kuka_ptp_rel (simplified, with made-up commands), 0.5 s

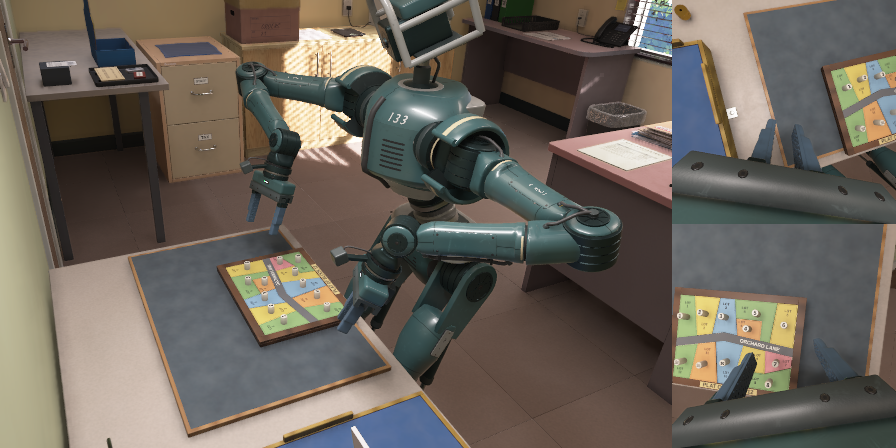R joints 95 49 -110 137 -121 71 77, 363 -135 142, 34 12 -93, 32 -95 0, 80. L joints 98 93 -110 136 -108 57 20, 360 306 157, 38 -20 -90, -46 -89 0, 24. Torso joints 370. Base. Camera 787 1065 838, -41 -78 -48, -89 45 4

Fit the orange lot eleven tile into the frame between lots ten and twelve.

R: PTP_REL {A1 3.58, A2 17.61, A3 -1.30, A4 -0.21, A5 7.87, A6 -6.98, A7 -29.09}
L: PTP_REL {A1 -0.02, A2 -0.03, A3 -0.02, A4 -0.09, A5 0.04, A6 -0.05, A7 -0.06}
